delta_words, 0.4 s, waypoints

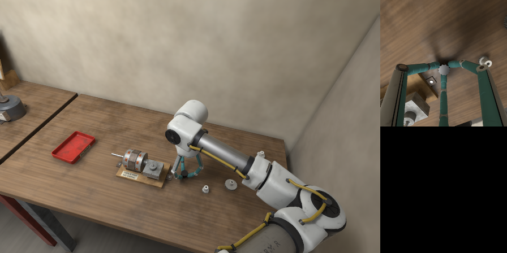R 40 683 461, 0 100 0, 27 0 -96, 21, tips 0 -16 198, 16 9 199, -15 9 199. Base. Camera 703, 6 68 73, 100 -9 0

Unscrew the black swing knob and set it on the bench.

R up 10 open 6t500497500i503502500m497502500
